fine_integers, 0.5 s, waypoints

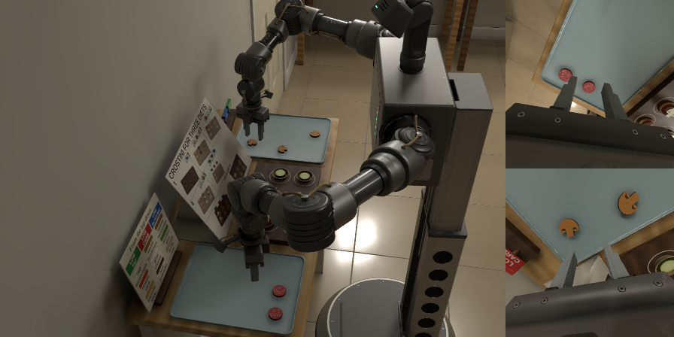R 528 -272 84, 0 0 -100, -91 42 0, 46. L 451 394 136, 0 0 -100, 25 -97 0, 42. Base. Camera 275 1379 1346, 12 -75 -65, -99 -12 -5
52831,-27202,8354,16950,-26436,-80,4579,45124,39445,13593,-31152,-3956,-70,4221,0,0,0

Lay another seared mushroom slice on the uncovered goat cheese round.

54537,-31970,4560,15869,-27135,46,4579,45134,39534,13545,-31156,-3956,-63,4221,4,0,3
